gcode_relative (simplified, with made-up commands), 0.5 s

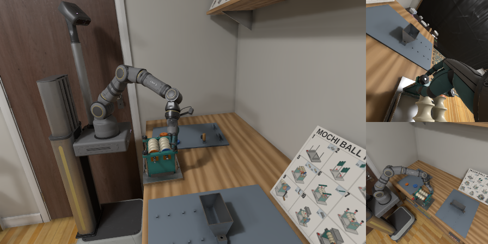R 427 -386 963, 0 0 -100, -29 -96 0, 19, tips 14 19 104, 13 65 106, 6 38 53. Base. Camera 379 -1202 1391, 10 93 -37, 99 -13 -5

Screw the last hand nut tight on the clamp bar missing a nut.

G91 G1 X-7.2 Y-26.4 Z0.4 A0.0 B0.0 C0.0 S15.2
M100 (index) 0.7 -0.6 -0.3
M100 (middle) 0.0 -1.0 3.9
